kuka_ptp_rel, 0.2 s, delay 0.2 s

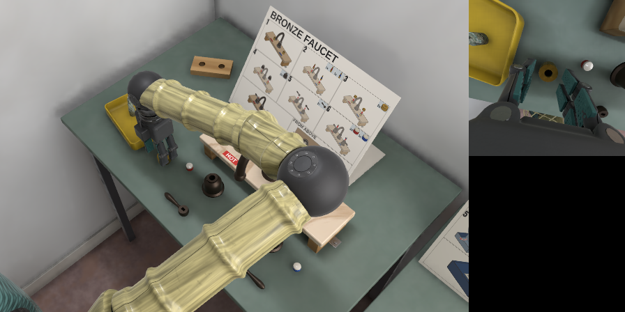R joints 118 42 59 116 -76 -72 96, 657 -143 48, 0 0 -100, -50 -87 0, 48. Torso joints 496. Camera -14 -563 1129, 54 18 -82, 29 -96 -1

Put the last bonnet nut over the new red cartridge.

PTP_REL {A1 -0.17, A2 0.02, A3 -0.23, A4 -0.01, A5 -0.25, A6 0.27, A7 -0.02}
